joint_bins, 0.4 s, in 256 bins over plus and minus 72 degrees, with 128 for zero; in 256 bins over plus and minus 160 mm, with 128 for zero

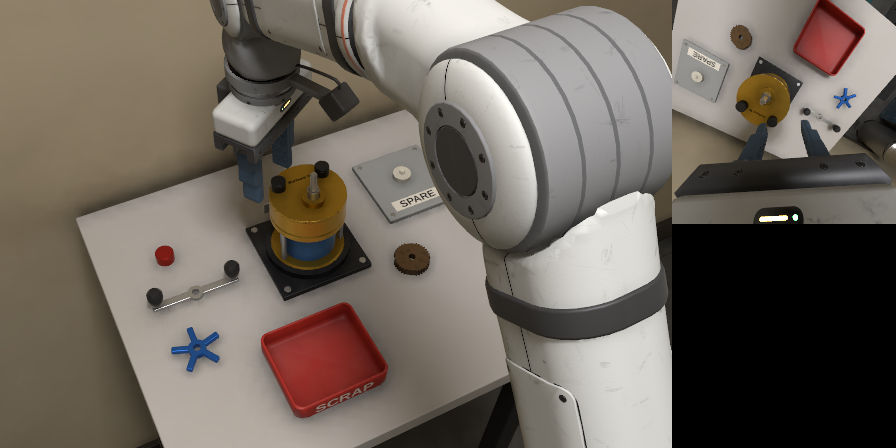R joints -1 30 88 0 63 146, 636 14 148, 0 0 -100, -58 81 0, 48. Torso joints 368. Camera 92 220 763, 56 -30 -77, -44 -90 3

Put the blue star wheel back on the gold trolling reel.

116 122 144 128 119 55 158 128
